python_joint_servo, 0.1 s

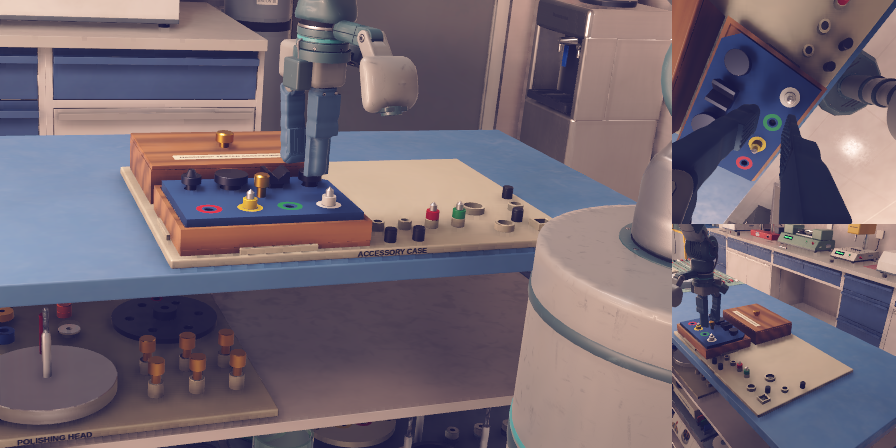R joints -56 30 114 0 35 -74, 305 408 111, 0 0 -100, -76 -64 0, 31. Torso joints 236. Base. Camera -906 343 455, 94 2 -33, 5 -100 8
arm.servo_j([-0.978, 0.529, 1.995, -0.001, 0.613, -1.292])
arm.gripper.move(0.031)
torso.move(0.236)
base.move(0.000, 0.000, 0.000)

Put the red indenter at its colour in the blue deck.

arm.servo_j([-0.883, 0.491, 2.070, 0.000, 0.577, -1.231])
